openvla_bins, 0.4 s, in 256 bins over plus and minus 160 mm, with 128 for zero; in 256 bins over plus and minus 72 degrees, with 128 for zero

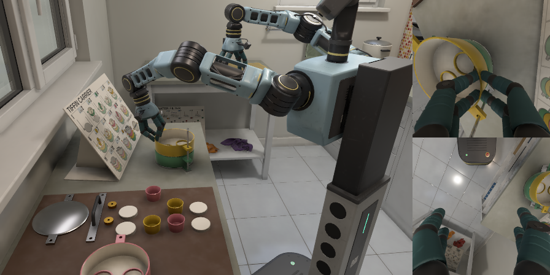R 103 -272 1322, -2 90 44, -77 26 -58, 112, tips 19 -66 131, 19 66 131, -19 66 131, -19 -66 131. L -191 -6 1234, 29 89 36, -94 20 28, 0, tips 19 5 130, 19 -7 131, -19 -7 131, -19 5 129. Base. Camera 636, 2 -90 -44

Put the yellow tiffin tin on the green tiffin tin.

128 128 128 128 128 128 255 128 128 128 128 128 128 128 128 128 128 128 128 128 128 128 128 128 128 8 129 143 133 127 95 153 127 95 153 127 149 137 128 128 128
